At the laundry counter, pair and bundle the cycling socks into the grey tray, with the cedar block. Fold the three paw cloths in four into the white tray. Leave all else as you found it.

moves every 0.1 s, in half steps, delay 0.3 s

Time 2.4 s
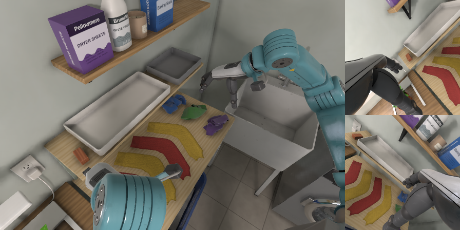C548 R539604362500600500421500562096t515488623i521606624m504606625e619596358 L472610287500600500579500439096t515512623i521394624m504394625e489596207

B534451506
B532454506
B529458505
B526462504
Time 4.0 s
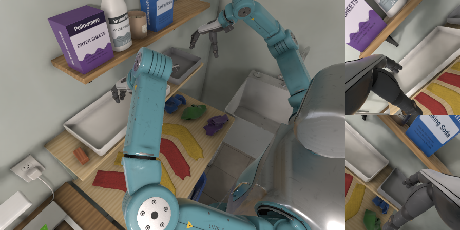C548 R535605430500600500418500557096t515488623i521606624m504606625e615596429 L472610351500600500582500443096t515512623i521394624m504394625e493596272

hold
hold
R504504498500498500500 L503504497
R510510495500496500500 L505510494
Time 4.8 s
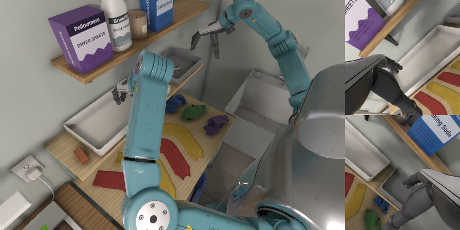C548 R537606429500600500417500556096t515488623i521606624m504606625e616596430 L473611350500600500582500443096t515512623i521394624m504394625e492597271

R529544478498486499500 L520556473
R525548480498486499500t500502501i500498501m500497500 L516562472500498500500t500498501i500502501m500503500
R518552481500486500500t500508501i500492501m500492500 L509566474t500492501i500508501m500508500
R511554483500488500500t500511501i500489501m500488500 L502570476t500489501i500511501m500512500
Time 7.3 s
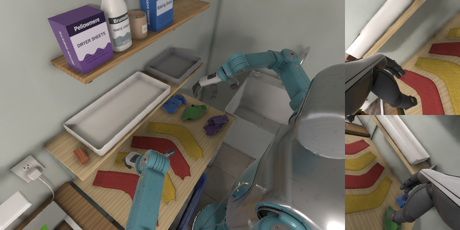C548 R542656414500600500403500524061t515509624i521585626m504585625e632620438 L472679329500600500583500444061t515491625i521415626m504415625e489630242

R499516502e495534503 L500516500e499540502
R499532502498500499500e490556505 L499532502e497564503
R497546500e489568507 L499544502498500499500e498580506
R497554500e492570506 L499554502e499584504
R500552500e493564505 L500552500e499576504
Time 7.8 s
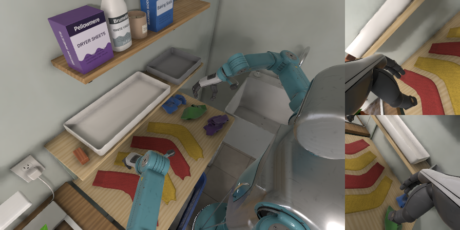C548 R542658415500600500403500524061t515509624i521585626m504585625e632623438 L472680329500600500583500444061t515491625i521415626m504415625e489633242

R500544500e495556506 L500544500e497566503
R500542500e493556505 L500542500e497564503
R500540500e493554505 L500540500e497562503
R500536500e493550505 L500536500e496556505
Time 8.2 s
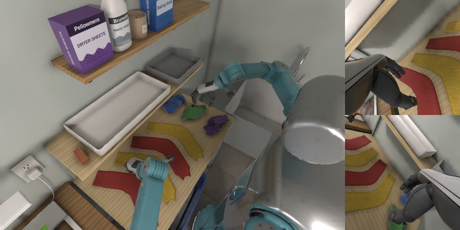C548 R542669415500600500403500524061t515509624i521585626m504585625e630638439 L471691329500600499583499444061t515491625i521415626m504415625e489651243

R501536498e492550506 L502536501e496558505
R500536500e492552506 L502538501e498564506
R500532500e490552505 L500532500e498564506
R501520498e489546507 L501520498e496558507
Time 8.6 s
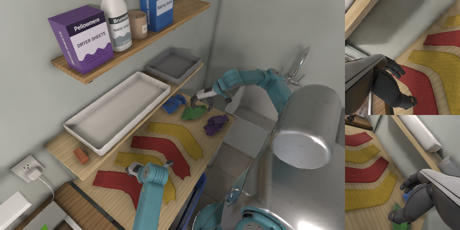C548 R542677415500600500403500524061t515509624i521585626m504585625e629650440 L471700329500600500583500444061t515491625i521415626m504415625e488664243

Re492526504 L501506498e499538507
hold
hold
hold
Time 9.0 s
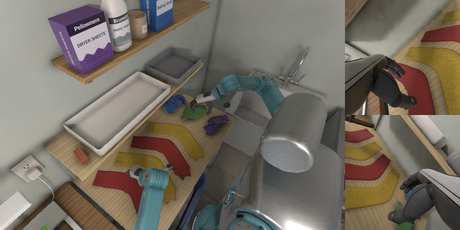C548 R542684415500600500403500524061t515509624i521585626m504585625e627660441 L472706329500600500583500444061t515491625i521415626m504415625e488677245

R500502500500500500500
R500502500 L499502502
L496504502502500501500
L492508504
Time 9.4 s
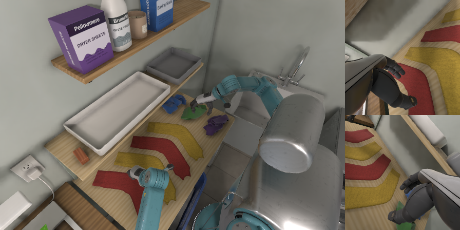C548 R542684414500600500403500524061t515509624i521585626m504585625e626661441 L472706329500600500583500444061t515491625i521415626m504415625e488679245

L488516505
L485522508
L480526512
L474530515
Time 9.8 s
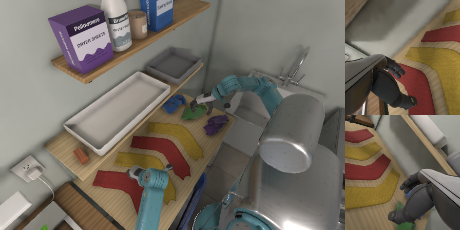C548 R542684414500600500403500524061t515509624i521585626m504585625e626661442 L471707330500600500583500444061t515491625i521415626m504415625e488679245

L474536515
L476538513
L480536512
L482534511
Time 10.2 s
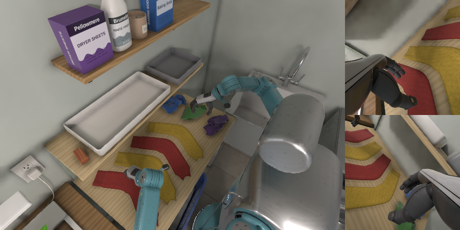C548 R542684414500600500403500524061t515509624i521585626m504585625e626661442 L466713332500600500583500444061t515491625i521415626m504415625e488681247

L488530508
L490526505
L493522502
L497516503
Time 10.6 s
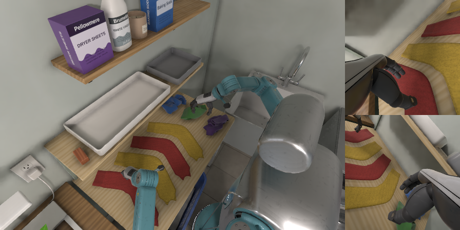C548 R542684414500600500403500524061t515509624i521585626m504585625e626661442 L462720335500600500583500444061t515491625i521415626m504415625e489684249

L499510502
L499508502
hold
hold
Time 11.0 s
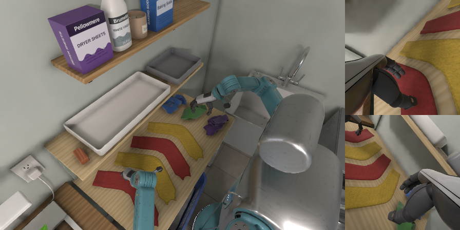C548 R542684414500600500403500524061t515509624i521585626m504585625e626661442 L460725336500600500583500444061t515491625i521415626m504415625e490686249

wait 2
L500502500
L500504500
L500506500
L500506500
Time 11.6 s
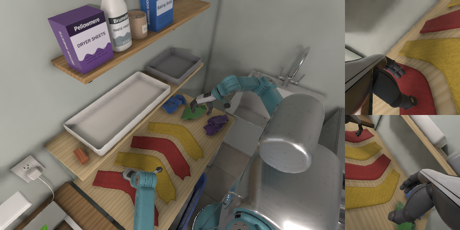C548 R542684414500600500403500524061t515509624i521585626m504585625e626661442 L460726336500600500583500444061t515491625i521415626m504415625e490687250

L500506500
L500506500
L500506500
L500506500
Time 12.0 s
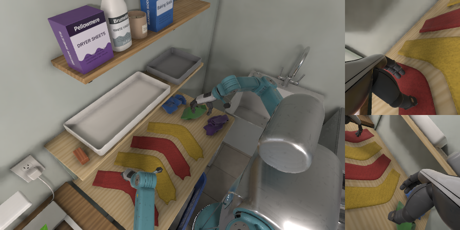C548 R542684414500600500403500524061t515509624i521585626m504585625e626661442 L460727336500600500583500444061t515491625i521415626m504415625e490687249

L500506500
L500504500
L500502500
hold
